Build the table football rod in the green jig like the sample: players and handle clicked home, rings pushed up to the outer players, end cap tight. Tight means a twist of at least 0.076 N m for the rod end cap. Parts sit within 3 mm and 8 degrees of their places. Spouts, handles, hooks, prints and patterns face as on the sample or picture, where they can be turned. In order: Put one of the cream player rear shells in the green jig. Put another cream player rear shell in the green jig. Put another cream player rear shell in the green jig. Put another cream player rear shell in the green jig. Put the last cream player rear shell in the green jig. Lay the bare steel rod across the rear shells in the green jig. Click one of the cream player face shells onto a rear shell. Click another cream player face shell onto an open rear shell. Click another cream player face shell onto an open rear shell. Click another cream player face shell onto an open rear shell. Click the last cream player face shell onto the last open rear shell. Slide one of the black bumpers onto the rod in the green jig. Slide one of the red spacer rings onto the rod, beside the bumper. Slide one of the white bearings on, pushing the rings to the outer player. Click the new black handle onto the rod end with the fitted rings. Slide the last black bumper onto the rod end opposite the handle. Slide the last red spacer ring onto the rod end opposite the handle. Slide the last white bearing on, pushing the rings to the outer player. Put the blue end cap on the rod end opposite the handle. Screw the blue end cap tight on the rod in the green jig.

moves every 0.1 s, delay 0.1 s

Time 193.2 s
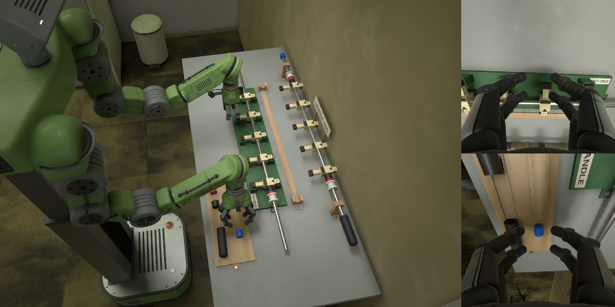C555 R498786370504598479599499514042t519471647i518528646m482529646r482471647e424746364 L495778493499600500483500598038t519527646i518473647m482473647r482527647e425737468

R473512465513502502500
R484508480507501502500
R494503491
R498501497500500501500
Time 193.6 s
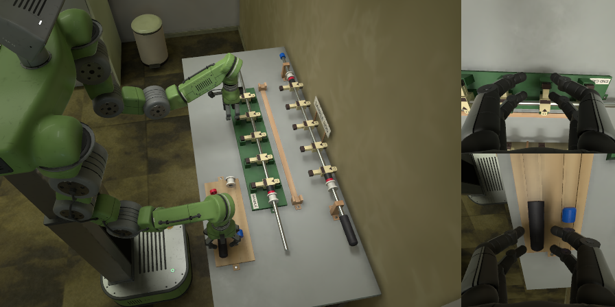C555 R487791356501600500599499511042t519471647i518528646m482529646r482471647e412750358 L495778493499600500483499598038t519527646i518473647m482473647r482527647e425737469

hold
R499499500500501500500
R499499500
hold
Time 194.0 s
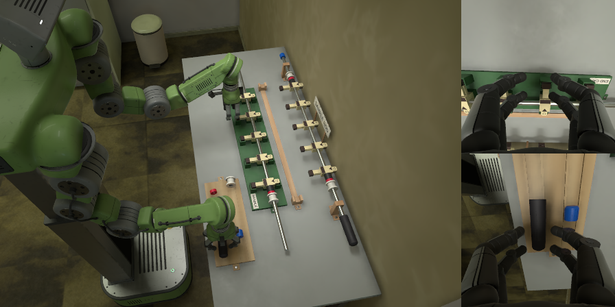C555 R486791355500600500599500511042t519471647i518528646m482529646r482471647e412750358 L495778493499600500483499598038t519527646i518473647m482473647r482527647e425737469

hold
R500508500
R500516500
R499517500
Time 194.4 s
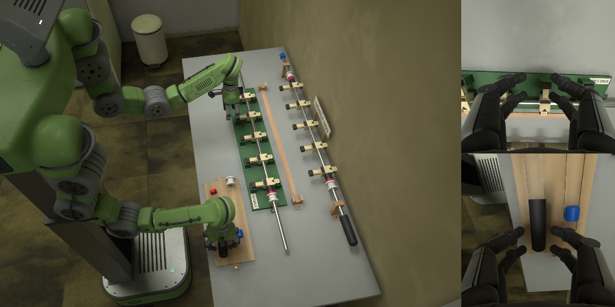C555 R486794355500600500599500510042t519471647i518528646m482529646r482471647e412750358 L495778493499600500483499598038t519527646i518473647m482473647r482527647e425737468

R499514500500500500500
R499510499
R499507499
R499504500
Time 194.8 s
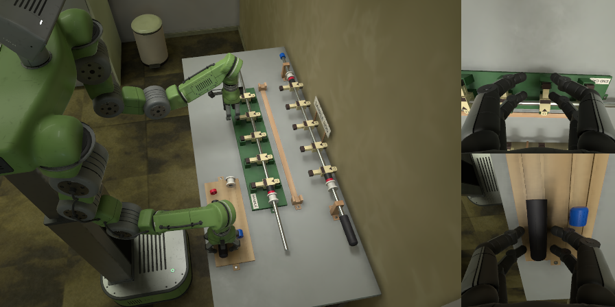C555 R487799355500600500599500510042t519471647i518528646m482529646r482471647e411752358 L495778493499600500483499598038t519527646i518473647m482473647r482527647e425737468

hold
hold
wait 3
R498499500
hold
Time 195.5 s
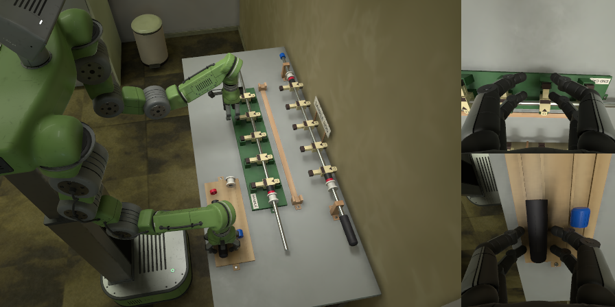C555 R487800355500600500599500510042t519471647i518528646m482529646r482471647e411753358 L495778493499600500483499598038t519527646i518473647m482473647r482527647e425737468

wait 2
Rt500506500i500495500m500495500r500506500
Rt500511500i500490500m500490500r500511500
Rt500509498i500488497m500488497r500513497
Rt500501500i500499500m500499500r500501500
